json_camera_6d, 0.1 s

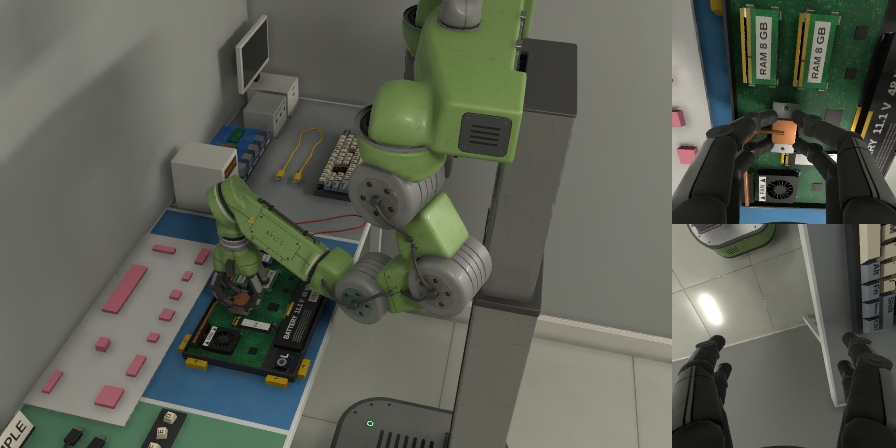R 227 -251 1997, -2 79 61, -87 -31 38, 126, tips 18 -74 147, 18 74 147, -18 74 147, -18 -74 147. L -193 150 1543, -1 77 64, 98 14 -16, 14, tips 19 15 145, 18 -15 145, -18 -19 146, -18 18 146. Base. Camera 1109, 2 -79 -62
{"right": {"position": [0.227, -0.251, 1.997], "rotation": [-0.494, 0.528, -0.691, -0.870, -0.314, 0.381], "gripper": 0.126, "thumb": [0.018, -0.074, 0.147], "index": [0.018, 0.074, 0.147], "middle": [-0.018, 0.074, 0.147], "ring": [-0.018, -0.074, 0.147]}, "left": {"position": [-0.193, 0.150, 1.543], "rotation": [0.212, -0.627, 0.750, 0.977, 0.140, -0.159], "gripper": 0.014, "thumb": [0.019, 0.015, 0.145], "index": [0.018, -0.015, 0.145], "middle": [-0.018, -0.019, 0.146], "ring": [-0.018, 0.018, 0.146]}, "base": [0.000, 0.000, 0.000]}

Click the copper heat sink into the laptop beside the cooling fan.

{"right": {"position": [0.227, -0.251, 1.997], "rotation": [-0.494, 0.528, -0.691, -0.870, -0.315, 0.380], "gripper": 0.126, "thumb": [0.018, -0.074, 0.147], "index": [0.018, 0.074, 0.147], "middle": [-0.018, 0.074, 0.147], "ring": [-0.018, -0.074, 0.147]}, "left": {"position": [-0.193, 0.151, 1.543], "rotation": [0.207, -0.625, 0.753, 0.978, 0.138, -0.155], "gripper": 0.000, "thumb": [0.019, 0.010, 0.143], "index": [0.018, -0.007, 0.142], "middle": [-0.018, -0.010, 0.143], "ring": [-0.018, 0.010, 0.143]}, "base": [0.000, 0.000, 0.000]}
